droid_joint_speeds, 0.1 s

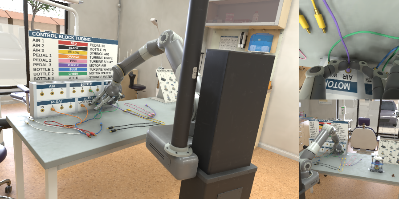R joints 8 47 29 83 -46 37 -86, 802 144 880, 42 10 -90, -36 93 -7, 0, tips 0 -13 157, 30 127 155, 0 10 160, -30 124 158. Torso joints 691. Base. Camera -573 540 1283, 86 -44 -24, -43 -90 10

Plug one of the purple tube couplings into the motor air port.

[0.03, -0.04, 0.00, 0.07, 0.01, -0.03, 0.01, 1.00, 0.000, 0.000, 0.000, 0.000, 0.000, 0.000, 0.000, 0.000, 0.000, 0.000, 0.000, 0.000, 0.000, 0.000, 0.000, 0.00]
